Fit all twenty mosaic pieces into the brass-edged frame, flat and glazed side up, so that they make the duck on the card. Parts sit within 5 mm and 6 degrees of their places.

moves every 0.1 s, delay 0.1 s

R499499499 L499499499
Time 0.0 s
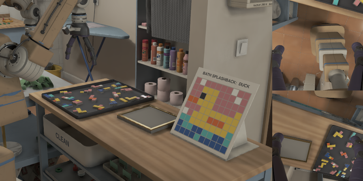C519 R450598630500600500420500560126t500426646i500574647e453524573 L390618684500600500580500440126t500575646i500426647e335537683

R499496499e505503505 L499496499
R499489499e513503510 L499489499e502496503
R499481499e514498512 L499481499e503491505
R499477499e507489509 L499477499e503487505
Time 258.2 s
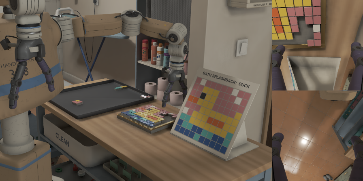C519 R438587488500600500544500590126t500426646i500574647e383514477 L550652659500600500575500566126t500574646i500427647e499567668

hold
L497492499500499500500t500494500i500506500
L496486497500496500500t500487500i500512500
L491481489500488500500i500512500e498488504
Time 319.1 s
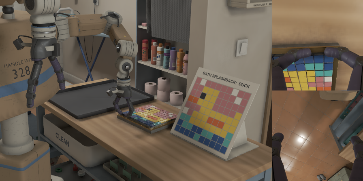C519 R447587491500600500536500593126t500426646i500574647e393514475 L492670656500600500434500575022t500520630i500481630e476572699

L499489499t500506500i500493500
L499478499t500512500i500487500
L500467498t500511500
L501457496
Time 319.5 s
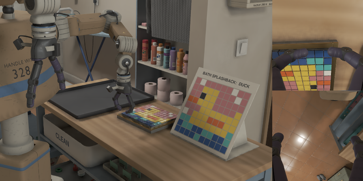C519 R447587491500600500536500593126t500426646i500574647e393514475 L492663656500600500434500575038t500528630i500473630e475571700

L503450493i500497500e501476497
L504446490e504466491
L506445487e505461487
L507446485e504458483
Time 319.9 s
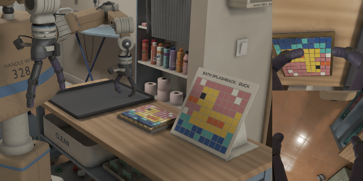C519 R447587491500600500536500593126t500426646i500574647e393514475 L495641652501600499434501575047t500532630i500469630e474561700

L506455486e501461484
L505463488e499466484
L503474492e498475489
L501482495e499483491
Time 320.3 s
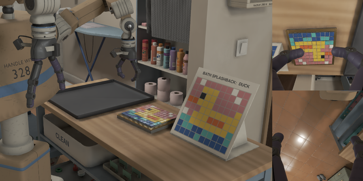C519 R447587491500600500536500593126t500426646i500574647e393514475 L497624647500600500434500575047t500532630i500468630e473545694

L500490498
hold
hold
hold
hold
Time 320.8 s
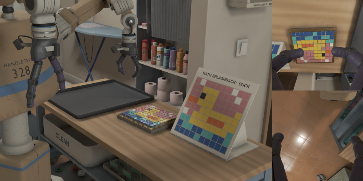C519 R447587491500600500536500593126t500426646i500574647e393514475 L498621646500600500434500575047t500532630i500468630e473541692

L498499499
hold
hold
hold
hold
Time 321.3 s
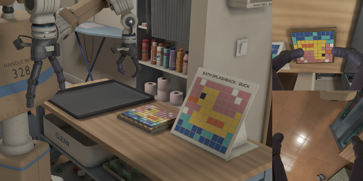C519 R447587491500600500536500593126t500426646i500574647e393514475 L498621646500600500434500575047t500532630i500468630e473541692

hold
hold
hold
hold
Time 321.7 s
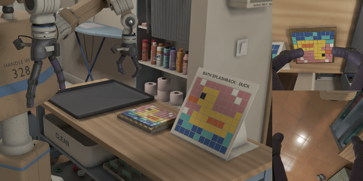C519 R447587491500600500536500593126t500426646i500574647e393514475 L498621646500600500434500575047t500532630i500468630e473541692

done
